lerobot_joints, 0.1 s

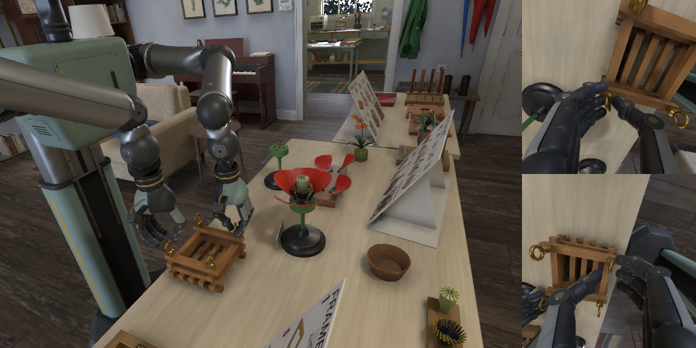R joints 114 34 -127 123 -60 4 -23, 436 -170 138, 0 1 -100, -96 -28 -1, 20, tips 0 -20 145, 23 18 147, 0 18 146, -23 18 147. L joints 92 -2 -106 68 -76 8 172, 557 -48 109, 0 0 -100, -98 -19 0, 6, tips 0 12 145, 23 -10 147, 0 -11 147, -23 -10 147. Torso joints 747. Base. Camera 919 -588 607, -39 79 -48, 91 41 -7
{"right_j1.pos": 113.7, "right_j2.pos": 34.1, "right_j3.pos": -126.9, "right_j4.pos": 122.5, "right_j5.pos": -59.7, "right_j6.pos": 4.4, "right_j7.pos": -22.8, "right_grip.pos": 16, "right_thumb_x.pos": 0.0, "right_thumb_y.pos": -19.7, "right_thumb_z.pos": 145.0, "right_index_x.pos": 23.0, "right_index_y.pos": 18.2, "right_index_z.pos": 146.7, "right_middle_x.pos": 0.0, "right_middle_y.pos": 17.7, "right_middle_z.pos": 146.3, "right_ring_x.pos": -23.0, "right_ring_y.pos": 17.9, "right_ring_z.pos": 146.6, "left_j1.pos": 92.1, "left_j2.pos": -2.0, "left_j3.pos": -106.0, "left_j4.pos": 68.3, "left_j5.pos": -75.7, "left_j6.pos": 7.7, "left_j7.pos": 172.0, "left_grip.pos": 4, "left_thumb_x.pos": 0.0, "left_thumb_y.pos": 12.3, "left_thumb_z.pos": 145.0, "left_index_x.pos": 23.0, "left_index_y.pos": -9.9, "left_index_z.pos": 146.7, "left_middle_x.pos": 0.0, "left_middle_y.pos": -11.0, "left_middle_z.pos": 147.2, "left_ring_x.pos": -23.0, "left_ring_y.pos": -9.8, "left_ring_z.pos": 146.7, "t1.pos": 746.7, "forward.pos": 0.0, "left.pos": 0.0, "turn_left.pos": 0.0}

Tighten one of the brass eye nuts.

{"right_j1.pos": 113.7, "right_j2.pos": 34.1, "right_j3.pos": -126.9, "right_j4.pos": 122.5, "right_j5.pos": -59.7, "right_j6.pos": 4.4, "right_j7.pos": -22.9, "right_grip.pos": 16, "right_thumb_x.pos": 0.0, "right_thumb_y.pos": -19.0, "right_thumb_z.pos": 145.1, "right_index_x.pos": 23.0, "right_index_y.pos": 18.3, "right_index_z.pos": 146.7, "right_middle_x.pos": 0.0, "right_middle_y.pos": 17.6, "right_middle_z.pos": 146.3, "right_ring_x.pos": -23.0, "right_ring_y.pos": 17.7, "right_ring_z.pos": 146.3, "left_j1.pos": 92.5, "left_j2.pos": -2.0, "left_j3.pos": -106.6, "left_j4.pos": 68.8, "left_j5.pos": -75.3, "left_j6.pos": 8.2, "left_j7.pos": 167.7, "left_grip.pos": 1, "left_thumb_x.pos": 0.0, "left_thumb_y.pos": 7.3, "left_thumb_z.pos": 145.0, "left_index_x.pos": 23.0, "left_index_y.pos": -4.9, "left_index_z.pos": 146.7, "left_middle_x.pos": 0.0, "left_middle_y.pos": -11.0, "left_middle_z.pos": 146.2, "left_ring_x.pos": -23.0, "left_ring_y.pos": -4.9, "left_ring_z.pos": 146.7, "t1.pos": 746.7, "forward.pos": 0.1, "left.pos": -0.2, "turn_left.pos": 0.0}
